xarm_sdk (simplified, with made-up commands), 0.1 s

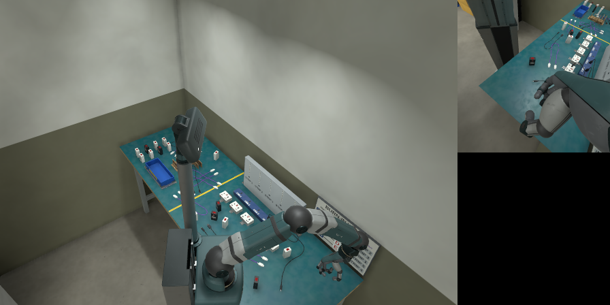R 539 29 283, -2 -55 -84, -67 63 -39, 18, tips 17 24 106, 17 70 107, 6 44 75. Base. Camera 52 -673 1617, 4 76 -65, 100 -4 1
arm.set_servo_cartesian([538.9, 29.4, 282.8, -154.8, -22.3, -143.3])
arm.set_gripper_position(159)
arm.move_thumb(17.1, 24.0, 106.2)
arm.move_index(17.1, 70.2, 107.1)
arm.move_middle(5.7, 43.7, 74.7)
base.move(0.0, 0.0, 0.0)

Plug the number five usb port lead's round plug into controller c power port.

arm.set_servo_cartesian([539.3, 27.9, 282.6, -154.9, -22.2, -143.3])
arm.set_gripper_position(162)
arm.move_thumb(17.0, 23.4, 106.1)
arm.move_index(16.6, 70.6, 107.2)
arm.move_middle(5.9, 43.8, 75.2)
base.move(2.1, 0.0, 1.9)
